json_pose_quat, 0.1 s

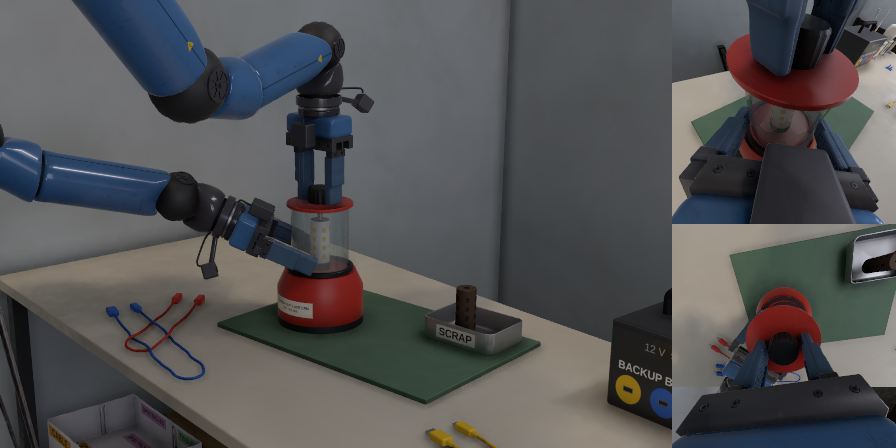R 603 7 215, 1 0 -100, 19 -98 0, 47. L 588 16 117, 71 -57 -42, -63 -77 -1, 94. Base. Camera -302 -1194 570, 59 76 -26, 79 -61 0
{"right": {"position": [0.603, 0.007, 0.215], "rotation": [0.001, -0.996, -0.095, -0.003], "gripper": 0.047}, "left": {"position": [0.588, 0.016, 0.117], "rotation": [0.175, 0.791, -0.286, 0.511], "gripper": 0.094}, "base": [0.000, 0.000, 0.000]}

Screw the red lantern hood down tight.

{"right": {"position": [0.604, 0.007, 0.214], "rotation": [-0.003, -0.996, -0.095, 0.000], "gripper": 0.007}, "left": {"position": [0.589, 0.017, 0.110], "rotation": [0.177, 0.797, -0.282, 0.504]}}
